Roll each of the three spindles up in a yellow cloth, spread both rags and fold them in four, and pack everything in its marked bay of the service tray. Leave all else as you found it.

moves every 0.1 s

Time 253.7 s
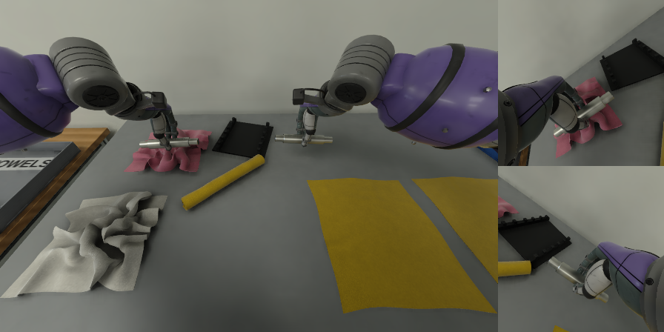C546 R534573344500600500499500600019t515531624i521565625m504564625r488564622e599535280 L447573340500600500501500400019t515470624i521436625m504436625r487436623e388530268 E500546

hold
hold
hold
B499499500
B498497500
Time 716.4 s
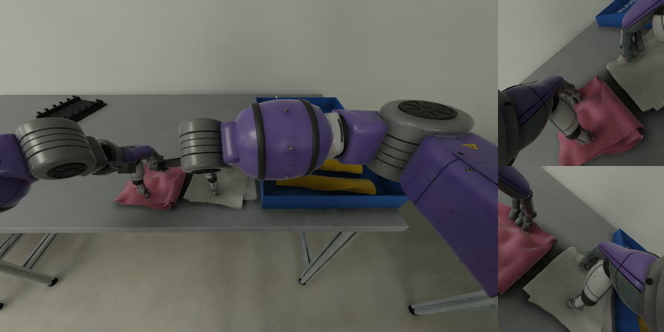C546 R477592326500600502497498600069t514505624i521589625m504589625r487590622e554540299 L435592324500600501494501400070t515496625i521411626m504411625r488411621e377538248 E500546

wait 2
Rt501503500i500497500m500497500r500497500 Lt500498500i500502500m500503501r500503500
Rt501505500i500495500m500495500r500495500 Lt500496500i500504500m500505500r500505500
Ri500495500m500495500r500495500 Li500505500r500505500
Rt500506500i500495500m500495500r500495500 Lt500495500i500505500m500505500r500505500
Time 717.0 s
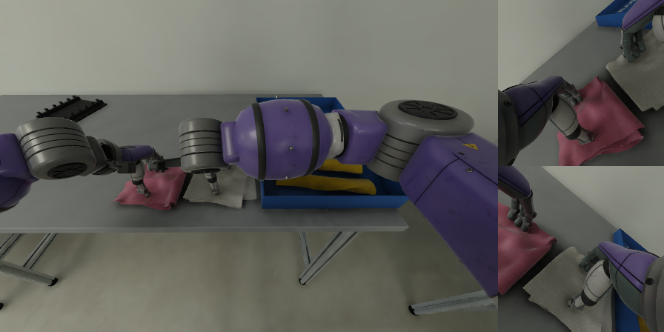C546 R477592326500600501497499600063t515506624i521585625m504585625r488585622e554540299 L435592324500600501494501400065t515495624i521414625m504414625r488415621e377538249 E500546

Rt500506500i500495500m500495500r500495500 Li500505500m500505500r500505500
Ri500495500m500495500r500495500 Lt500495500i500505500m500505500r500505500
Rt500506500i500495500m500495500r500495500 Lt500495500i500505500m500505500r500505500
Ri500495500m500495500r500495500 Lt501495500i500505500m500505500r500505500
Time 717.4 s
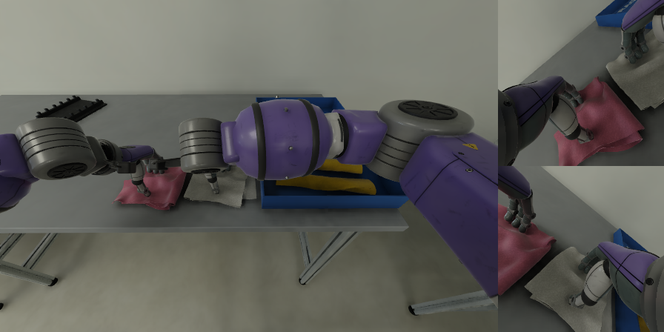C546 R477592326500600501497499600054t515510624i521579625m504579625r488579622e554540299 L436592324500600501494501400057t514492624i521420626m504420625r488421621e377538249 E500546

Rt500506500i500495500m500495500r500495500 Lt501495500i500505500m500505500r500505500
Ri500495500m500495500r500495500 Lt501495500i500505500m500505500r500505500
Rt501505500i500495500m500495500r500495500 Lt500494500i500505500m500505500r500505500
Rt501505500i500495500m500495500r500495500 Lt500494500i500506500m500505500r500505500
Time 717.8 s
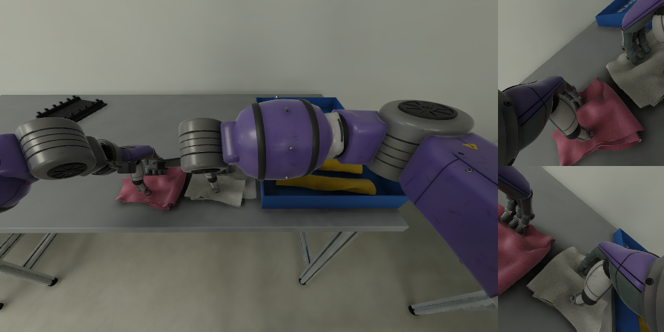C546 R477592326500600501497499600045t514513624i521573625m504573625r488573622e554540299 L436592324500600501494501400048t515489624i521426626m504426625r488427621e377538249 E500546

Rt501505500i500495500m500495500r500495500 Lt500494500i500506500m500505500r500505500
Rt500506500i500495500m500495500r500495500 Lt500494500i500506500m500505500r500505500
Rt500506500i500495500m500495500r500495500 Lt500494500i500506500m500505500r500505500
Rt500506500i500495500m500495500r500495500 Lt500494500i500506500m500505500r500505500
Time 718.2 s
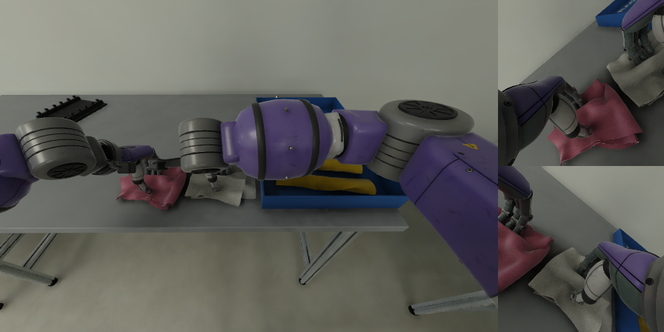C546 R477592326500600501497499600036t515516624i521568625m504568625r488567622e554540299 L436592324500600501494501400038t515484624i521431626m504431625r488433621e377538249 E500546

Rt500506500i500495500m500495500r500495500 Lt501494500i500506500m500505500r500505500
Rt500506500i500495500m500495500r500495500 Lt501494500i500507499m500505500r500505500
Rt501506500i500494500m500495500r500495500 Lt501494500i500507499m500505500r500505500
Rt501506500i500494500m500495500r500495500 Lt500493500i500506500m500505500r500505500
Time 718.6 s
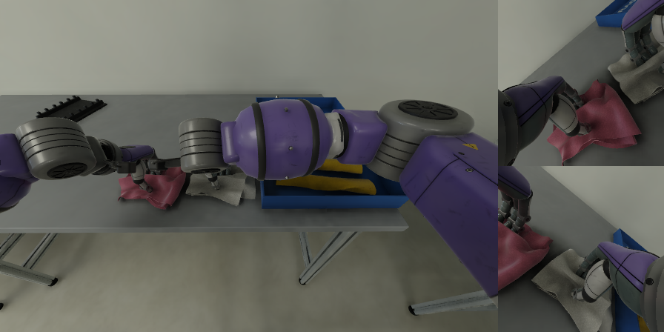C546 R477592326500600502497498600025t514521624i521562626m504562625r488561622e554540299 L436592324500600501494501400026t515480625i521439626m504438625r488439622e377538249 E500546

Rt501506500i500494500m500495500r500495500 Lt500493500i500505500m500505500r500505500
Rt500506500i500494500m500495500r500495500 Lt500493500i500505500m500505500r500505500
Rt500507500i500493500m500495500r500495500 Lt500492499i500507499m500505500r500505500
Rt500508500i500493499m500494500r500495500 Lt500491499i500507499m500505500r500505500
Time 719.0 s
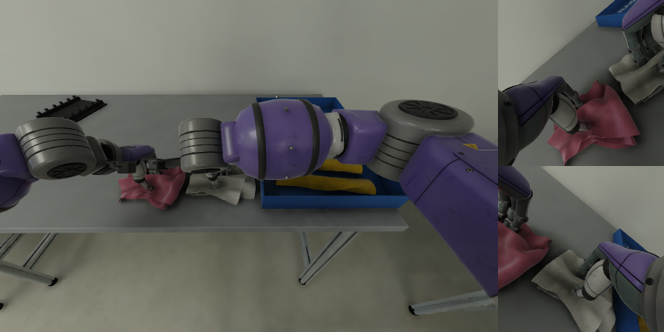C546 R477592326500600502497498600014t515526625i521555627m504555626r488554622e554540299 L436591324500600501494501400016t515475625i521444626m504444626r488446622e377538249 E500546

Rt500508500i500492498m500494500r500494500 Lt500496499i500507499m500506500r500505500
Rt500509499i500493498m500494499r500494500 Lm500506499r500505500
Rt501507499i500496499m500498499 Li499501499m500506499r500505500
Rt501512497i499494498m500496498 Lt501496499i499502499m500501499
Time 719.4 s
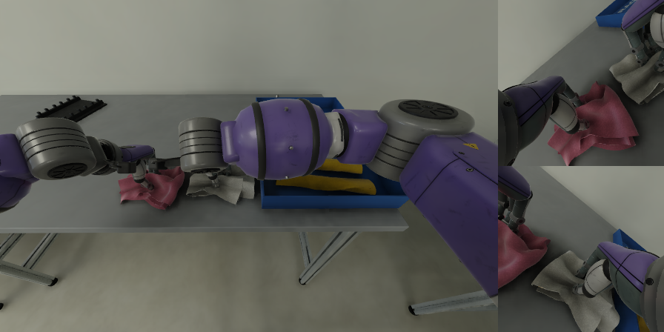C546 R477591326500600502497498600007t515528626i522550626m504551626r487548622e554540299 L436592324500600501494501400008t514473624i521449626m504450625r487452622e377538249 E500546

Rt501516496i499493497m500496498 Lt502491498i499504498m500501499
Rt501515496 Lt502488498i500506498m500501499
hold
hold
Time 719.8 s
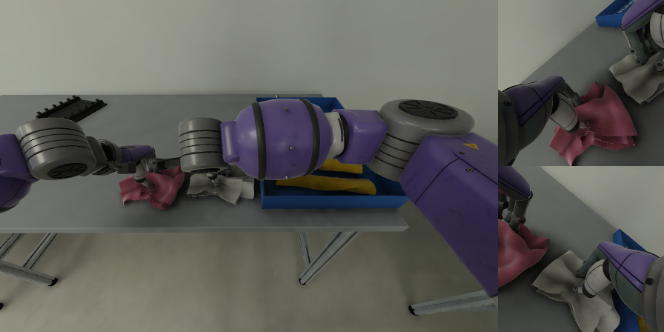C546 R477591326500600502497498600005t515530625i522550625m504551626r487547622e554540299 L436592324500600501494501400005t514469624i522448625m504449625r487453622e377538249 E500546

Lt501490498i499507498m500502499
Lm500503499
hold
Li499507497
Lt502489497i499508497m501503499
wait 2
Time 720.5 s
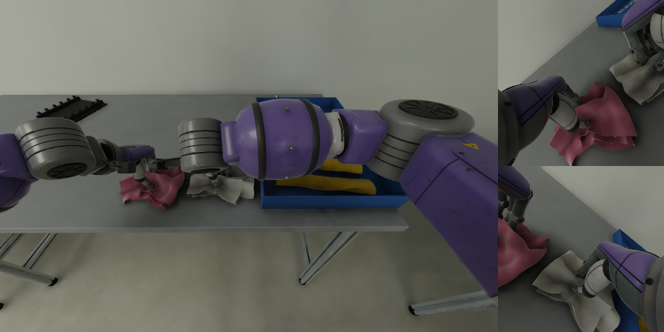C546 R477591326500600502497498600005t515530625i522550625m504551626r487547622e554540299 L436591324500600502494502400004t514469624i521449626m504450625r487453622e377538248 E500546

R500500500t502518495i499491497m501495498 L499499500t502485496i499510497m500504498
R500496500t502519494i498490496m501494497 L499496500t502484495i499510496m500505498
R500491501 L499491500t502484495i499510496e500492501
R500486501t501518494 L499486501t502483495i499509496e499491500
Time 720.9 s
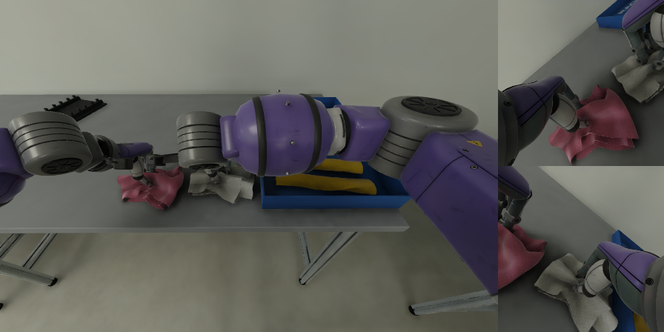C546 R477589326500600502497498600003t515532625i520549625m504550626r487547622e554539299 L435589324500600501494501400002t514469624i520452625m504451625r487452622e377536248 E500546

R501484502 L498483502e500495500
R500483503 L498483502m500505498
R500485504 L498485503i500508497
R500485505 L497485504
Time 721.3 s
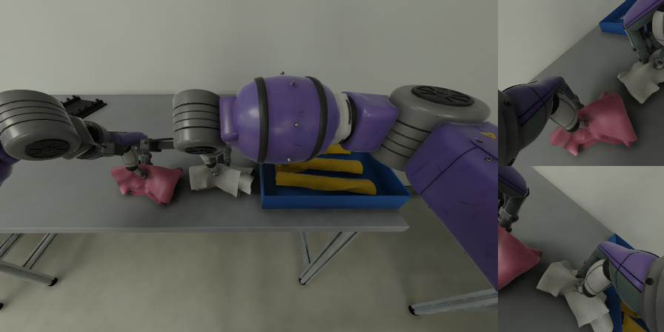C546 R477583327500600502497498600002t514532625i520550625m504550626r487547622e554536300 L435583325500600501494501400002t514469625i520452625m504452626r487452623e377535248 E500546

R501485505 L497485504
R501485506 L498485504i499509496
R500485507500499500500 L498485505t502482495
R500486507 L497486506
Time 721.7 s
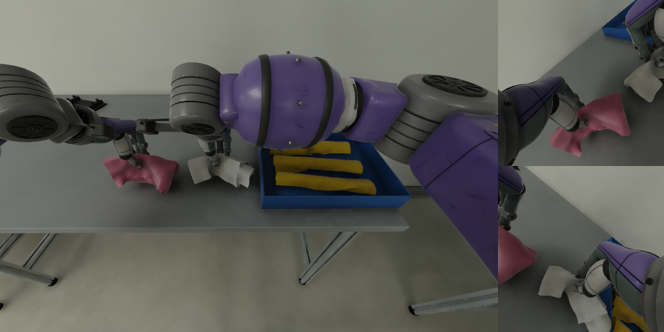C546 R478576329500600502496498600002t514532625i520550625m504550626r487547622e554533300 L433576327500600501494501400002t514469624i521451625m504451626r487452622e377533249 E500546

R500489506 L497489504
R500491504 L498491503
R500496502
hold
